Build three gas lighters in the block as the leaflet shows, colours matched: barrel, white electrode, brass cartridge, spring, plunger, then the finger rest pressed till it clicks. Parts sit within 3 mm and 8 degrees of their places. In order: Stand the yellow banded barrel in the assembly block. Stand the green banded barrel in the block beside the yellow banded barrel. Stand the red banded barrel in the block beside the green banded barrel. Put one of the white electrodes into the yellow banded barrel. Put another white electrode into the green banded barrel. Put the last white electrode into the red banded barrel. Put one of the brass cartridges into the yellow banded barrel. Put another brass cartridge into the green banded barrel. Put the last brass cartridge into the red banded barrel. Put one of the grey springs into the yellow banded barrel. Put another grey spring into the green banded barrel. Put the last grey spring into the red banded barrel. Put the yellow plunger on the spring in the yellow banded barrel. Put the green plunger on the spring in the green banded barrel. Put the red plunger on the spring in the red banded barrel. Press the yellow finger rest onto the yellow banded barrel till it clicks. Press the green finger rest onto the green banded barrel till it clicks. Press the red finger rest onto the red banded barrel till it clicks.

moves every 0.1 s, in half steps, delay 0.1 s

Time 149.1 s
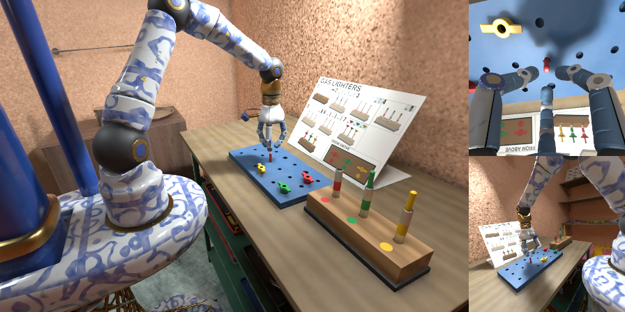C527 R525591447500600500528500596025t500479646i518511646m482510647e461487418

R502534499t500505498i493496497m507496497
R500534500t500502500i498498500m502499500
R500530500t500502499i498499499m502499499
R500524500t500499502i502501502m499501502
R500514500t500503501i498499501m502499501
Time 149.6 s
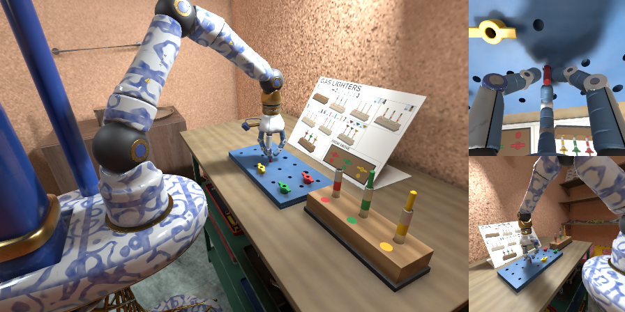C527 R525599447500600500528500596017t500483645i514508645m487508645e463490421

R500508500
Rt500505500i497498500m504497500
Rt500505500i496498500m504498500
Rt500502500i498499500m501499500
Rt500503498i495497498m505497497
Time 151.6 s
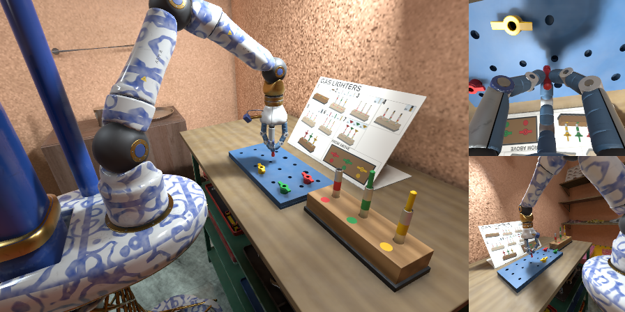C527 R527590442500600500528500596005t500489646i510506646m492505645e462486416

R538458420499500503500e512484464
R540456414i491494495e515484461
R540456412t500507496m508495495e514486462
R540456414e515488464
R540456414e517492467
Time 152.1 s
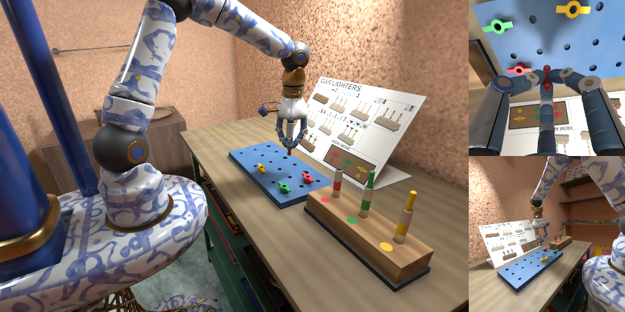C527 R537579420499600500528500596005t500489646i510506646m492504646e465482407

R541454413e520494468
R541456413501500502500e522498471
R541458413
R541462413
R540464414
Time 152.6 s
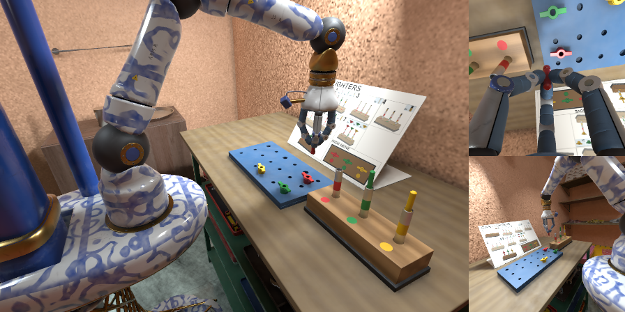C527 R548567397498600501528499596005t500489646i510505646m492504645e471481398

R537474421
R533486430
R524502449
R514516470
R506514487
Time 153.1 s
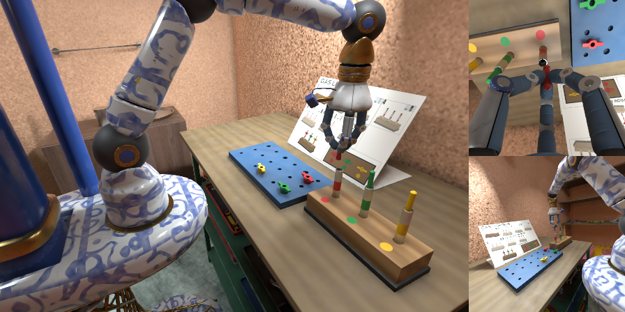C527 R556563379498600501528500596005t500489646i510505646m492504645e479483392

hold
hold
hold
R500508500
R500516500
R500516500
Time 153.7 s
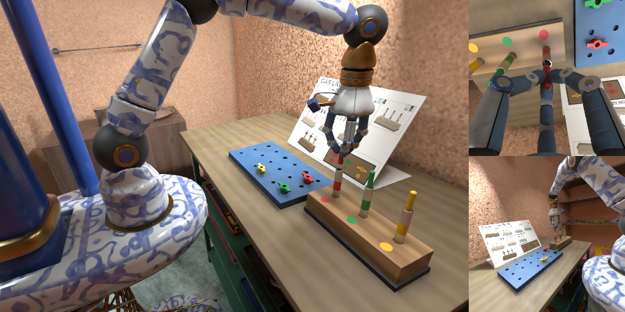C527 R557565378498600501528500596005t500489646i510505646m492504645e480484392

R500512500
R500510500
R500510500
R500508500
R500508500
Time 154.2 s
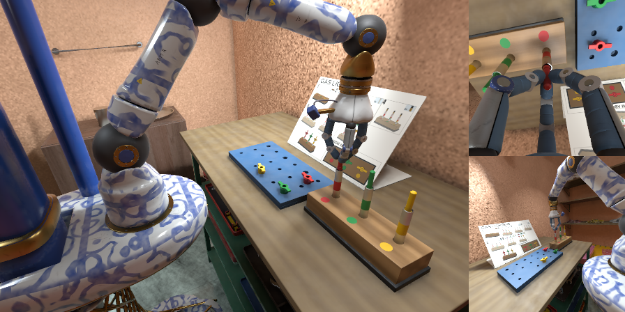C527 R557569378498600501528500596005t500489646i510505646m492504645e481485392

R500508500
R500508500i491493494m507495496
hold
hold
hold
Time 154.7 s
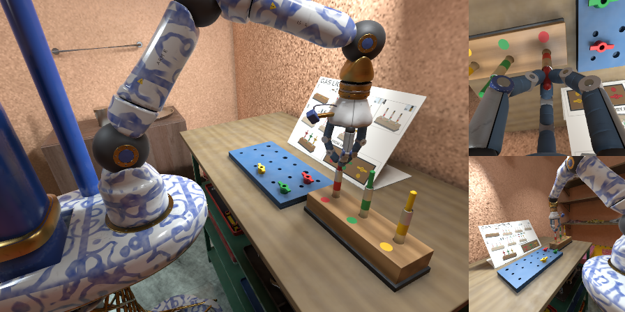C527 R557571378498600501528500596005t500489646i510505646m492504646e482485392

R500500500t500504498i495497497m504498498
R500502500t500501500i500500501m501500500
Rt500499500i501500500m499501500
Rt500498500i501501500m498501500
Rt500498499i502501499
R500496500t500498500m498501500
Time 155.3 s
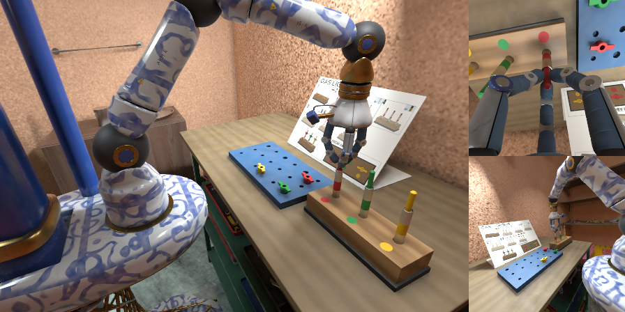C527 R557571379498600501528500596009t500487646i512506646m490505646e482485392

R500478500e495498503
R498460504t500498500m497502500e488492503
R481454522t500498500i501501501e472482504
R465458542500502500500t500497500i503502501m496503500
R456480550500516500500t500492501i507505501m492505501
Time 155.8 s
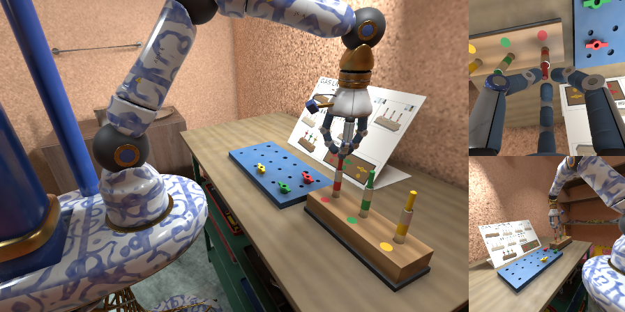C527 R556564380498600501528500596014t500484646i513507646m487507646e478483393

R458502549500528500500t500487501i512507501m488507501
R460518548500534500500t500487500i511507500m488507500
R461522547500536500500m492505500
R461524547500538500500
R463526546501536502500t500499500
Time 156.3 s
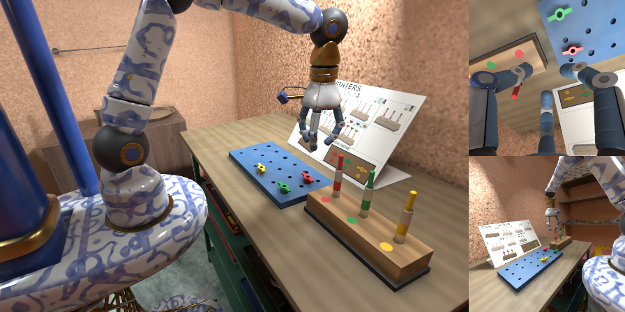C527 R545565393499600501550500586043t500470647i525515647m475515646e467478396

R462526544499536503500
R462526544498536501500e474498522
R462528544500534500500e474500522
R462528544500534500500
R464528543500536500500
